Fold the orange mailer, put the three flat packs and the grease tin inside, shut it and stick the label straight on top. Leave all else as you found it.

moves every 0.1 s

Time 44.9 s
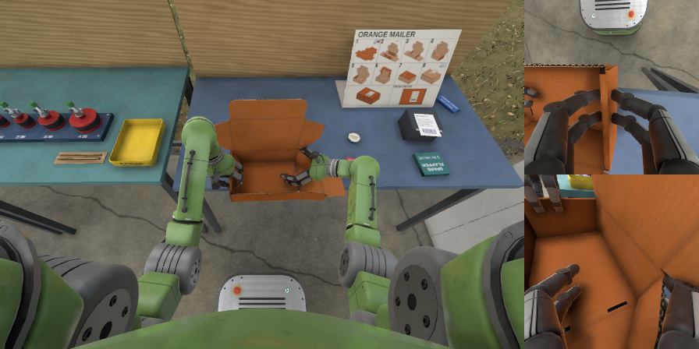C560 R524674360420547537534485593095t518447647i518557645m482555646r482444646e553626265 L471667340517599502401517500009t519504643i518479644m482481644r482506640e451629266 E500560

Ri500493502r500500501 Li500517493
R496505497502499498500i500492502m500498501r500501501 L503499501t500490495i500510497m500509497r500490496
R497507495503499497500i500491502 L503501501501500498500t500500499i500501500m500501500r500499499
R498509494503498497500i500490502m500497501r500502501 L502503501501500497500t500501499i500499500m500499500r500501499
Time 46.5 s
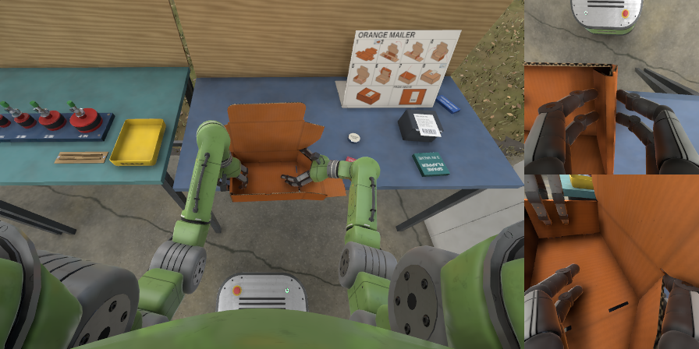C560 R525674360420547537533484593093t518447647i518556646m482555647r482446646e553627265 L472673341507600502400507497023t518512643i518473644m482474644r482513641e453630267 E500560

L505510500498499507500i500502500r500497500
Ri500482502m500492500r500502501 L505509500499499506500t501495499i500502500r500496500
Ri500482502m500492500 Lt501494498r500495499
Ri500481502m500491500r500503501 Lt501493498m500502500
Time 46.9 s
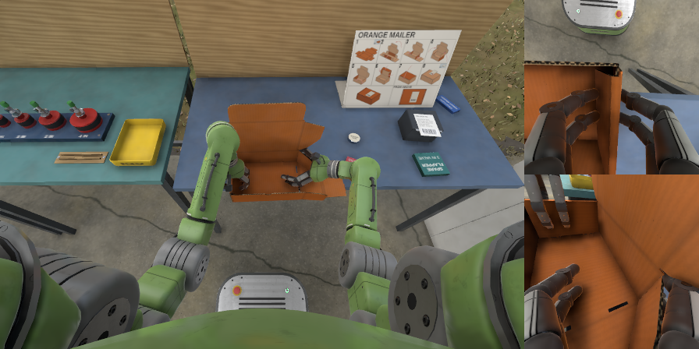C560 R525674360420547537533483593092t518447647i518555646m482554646r482446647e553627265 L473674341500600501400500496023t519513644i518475644m482475644r482514642e454630269 E500560

Lt500492497r500493498
Lt500491497m500502500
Ri500481502 L503505499t499496499i500508499m500508500r500497501
Rr500504501 L502505499t499488495i500522494m500521494r500485496
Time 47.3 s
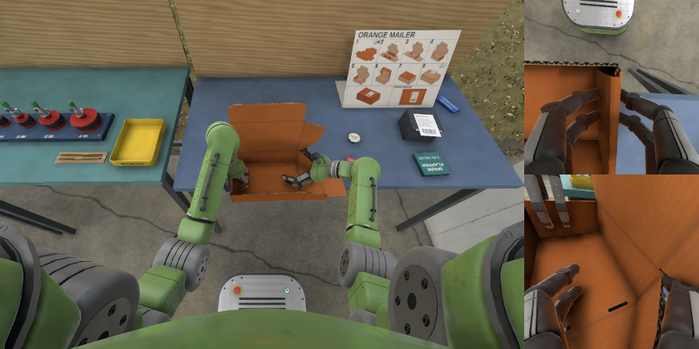C560 R525674360420547537533483593092t518447647i518554646m482554646r482446647e553627265 L473674341500600501400500496019t519513644i518478644m482478644r482514643e455630269 E500560

L501505499t500480490i500532487m500532487r500474488
Ri500481502 L499504499t500479489i500527488m500528488r500473486
Rr500505501 L498504499i500524490m500524489
Rm500492501 L499503500t500484492i500514494m500514494r500478488
